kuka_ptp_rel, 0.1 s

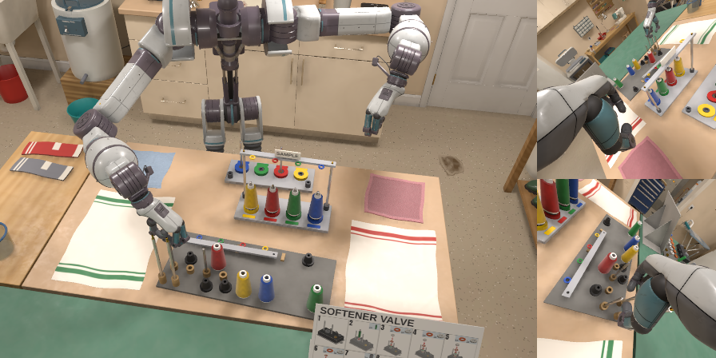R joints 66 40 -42 83 72 -79 -33, 783 -253 160, 1 -14 -99, 51 85 -11, 14, tips 24 34 133, 26 83 136, 9 54 93. L joints 99 92 -78 116 105 -63 -17, 524 454 335, 0 0 -100, -77 64 0, 15, tips 24 -33 134, 26 -82 136, 8 -55 93. Torso joints 548. Base. Camera 1786 -71 1372, -71 9 -69, 12 99 1

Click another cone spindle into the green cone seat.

R: PTP_REL {A1 -0.36, A2 -0.06, A3 -0.05, A4 -0.11, A5 -0.17, A6 0.40, A7 -0.18}
R: GRIP(14.4)
L: PTP_REL {A1 0.02, A2 0.05, A3 0.03, A4 0.08, A5 -0.01, A6 -0.01, A7 0.04}
